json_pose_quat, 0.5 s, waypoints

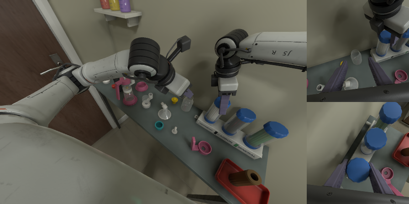R 528 -130 154, 3 -34 -94, -100 -8 0, 57. L 481 47 222, 61 -33 -72, -48 -88 0, 60. Base. Camera 142 32 506, 61 27 -75, 40 -92 0
{"right": {"position": [0.528, -0.130, 0.154], "rotation": [0.117, 0.724, -0.668, 0.127], "gripper": 0.057}, "left": {"position": [0.481, 0.047, 0.222], "rotation": [0.092, 0.898, -0.228, 0.364], "gripper": 0.060}, "base": [0.000, 0.000, 0.000]}

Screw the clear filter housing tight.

{"right": {"position": [0.527, -0.130, 0.154], "rotation": [0.126, 0.675, -0.717, 0.119], "gripper": 0.071}}
